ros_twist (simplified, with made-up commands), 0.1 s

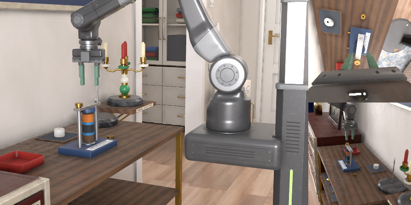R 590 21 253, 0 0 -100, -97 -23 0, 42. Base. Camera -297 1435 476, 40 -90 -18, -91 -41 0

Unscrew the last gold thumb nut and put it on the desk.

twist: {linear: {x: 0.001, y: 0.205, z: -0.069}, angular: {x: -0.05, y: 0.00, z: -1.47}}
gripper: {position: 0.042}
cmd_vel: {linear: {x: 0.000, y: 0.000}, angular: {z: 0.00}}
